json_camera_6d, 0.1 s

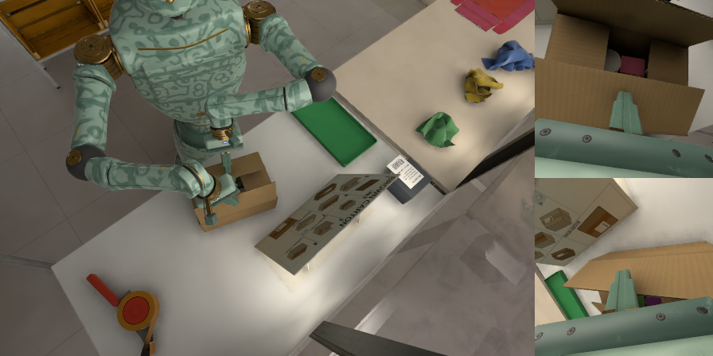R -98 70 858, 39 33 86, -85 48 21, 0. L -131 -29 947, 5 84 54, -95 21 -24, 0. Base. Camera 1765, 5 -39 -92
{"right": {"position": [-0.098, 0.070, 0.858], "rotation": [0.343, 0.814, -0.469, -0.853, 0.480, 0.208], "gripper": 0.000}, "left": {"position": [-0.131, -0.029, 0.947], "rotation": [0.316, 0.505, -0.804, -0.948, 0.209, -0.241], "gripper": 0.000}, "base": [0.000, 0.000, 0.000]}

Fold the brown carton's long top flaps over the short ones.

{"right": {"position": [-0.107, 0.057, 0.885], "rotation": [0.341, 0.860, -0.380, -0.866, 0.445, 0.227], "gripper": 0.000}, "left": {"position": [-0.130, -0.020, 0.959], "rotation": [0.315, 0.514, -0.798, -0.948, 0.209, -0.239], "gripper": 0.000}, "base": [0.000, 0.000, 0.000]}
